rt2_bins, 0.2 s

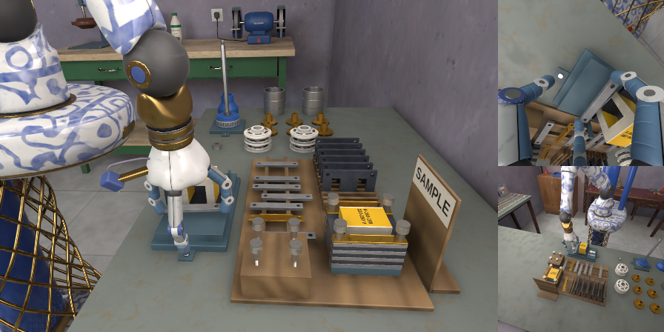R 399 -167 39, -1 15 -99, -6 99 15, 99, tips 0 -53 147, 54 26 147, -54 27 147. Base. Camera 541 -579 355, -9 88 -47, 100 8 -3

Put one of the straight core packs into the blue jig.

0 128 132 124 128 128 126 104 128 128 128 128 128 128 128 128 128 128 128 128
